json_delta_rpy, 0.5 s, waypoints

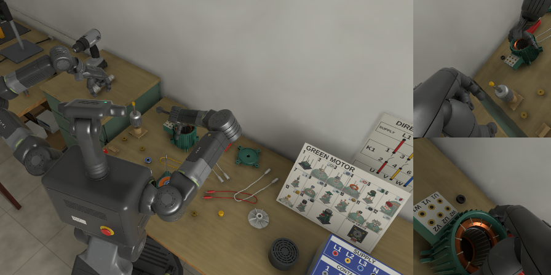R 567 -65 92, -1 1 -100, 99 -10 -1, 96, tips 25 -15 122, 19 113 119, 1 110 125, -14 104 122, -28 102 104. L 419 254 350, 0 0 -100, -82 57 0, 24, tips 16 -19 124, 15 -75 125, 6 -43 74, -10 -40 66, -22 -39 59. Base. Camera -408 -444 1225, 64 18 -75, 32 -95 5

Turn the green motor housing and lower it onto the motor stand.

{"right": {"position": {"x": 0.2, "y": 0.7, "z": -3.9}, "rotation": {"roll": -0.2, "pitch": -0.5, "yaw": 28.1}, "thumb": {"thumb_x": -19.2, "thumb_y": 36.3, "thumb_z": 2.1}, "index": {"index_x": 2.2, "index_y": -35.9, "index_z": 7.0}, "middle": {"middle_x": 3.5, "middle_y": -25.2, "middle_z": 1.0}, "ring": {"ring_x": 2.6, "ring_y": -5.9, "ring_z": 1.0}, "little": {"little_x": -0.4, "little_y": -0.1, "little_z": 0.0}}, "left": {"position": {"x": 0.6, "y": 0.3, "z": 0.0}, "thumb": {"thumb_x": -0.2, "thumb_y": 0.2, "thumb_z": 0.0}, "index": {"index_x": 0.0, "index_y": 0.2, "index_z": 0.0}, "middle": {"middle_x": 0.0, "middle_y": 0.0, "middle_z": 0.1}, "ring": {"ring_x": 0.0, "ring_y": -0.1, "ring_z": 0.1}, "little": {"little_x": 0.2, "little_y": 0.1, "little_z": -0.1}}, "base": {"forward": 0.2, "left": 0.1, "turn_left": 0.0}}
